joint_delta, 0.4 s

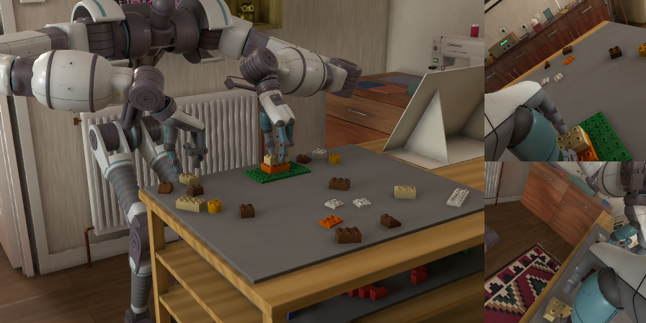R joints 123 67 -100 126 109 -53 -44, 533 -164 59, 1 0 -100, -7 100 0, 25, tips 22 26 153, 22 89 155, 9 54 93. L joints 95 43 -69 130 39 -94 72, 632 61 65, 0 -1 -100, -100 6 0, 13, tips 21 -35 153, 23 -81 155, 9 -56 79. Torso joints 348. Base. Camera 1788 -887 546, -77 55 -32, 59 81 -2

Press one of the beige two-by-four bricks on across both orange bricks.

R496500498500493506505492t500508499i501492499m500500499 L493501496497491506499487t502475492i504524492m500500500 B500500500
